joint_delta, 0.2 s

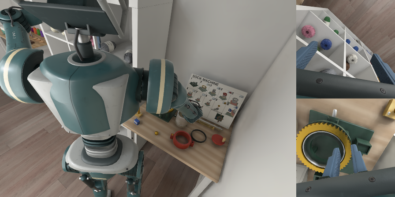R joints 23 36 -33 98 43 -99 31, 427 -258 112, -1 0 -100, -1 100 0, 22. L joints 113 37 -98 83 107 -98 46, 510 204 456, 0 0 -100, 0 100 0, 110. Torso joints 503. Base. Camera -343 -182 801, 76 0 -65, 6 -100 6

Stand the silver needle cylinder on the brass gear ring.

R467563546551543489489540 B500500500
